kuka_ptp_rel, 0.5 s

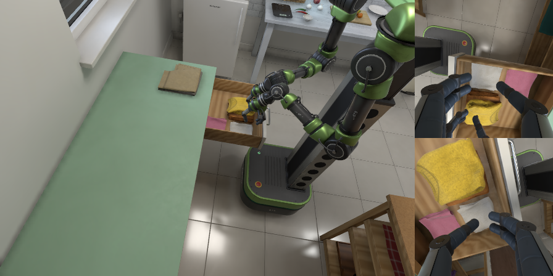R joints -42 -21 117 -32 -74 -120, 327 -65 173, -1 4 -100, -97 24 2, 17, tips 0 -17 146, 12 17 147, -12 16 147. L joints -39 -20 123 -27 -73 -136, 345 68 212, 0 0 -100, 100 7 0, 43, tips 0 31 146, 12 -29 147, -12 -30 147. Torso joints 657. Base. Camera 557 922 1190, 0 -58 -82, -99 -14 9

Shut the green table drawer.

R: PTP_REL {A1 -1.03, A2 -1.61, A3 2.56, A4 -1.73, A5 -9.37, A6 12.39}
R: GRIP(0.0)
R: SET_thumb({thumb_x 0.0, thumb_y 7.2, thumb_z 0.0})
R: SET_index({index_x 0.0, index_y -7.7, index_z 0.1})
R: SET_middle({middle_x 0.0, middle_y -6.9, middle_z 0.1})
L: PTP_REL {A1 8.35, A2 -2.03, A3 6.86, A4 1.71, A5 -2.86, A6 -4.58}
L: GRIP(60.1)
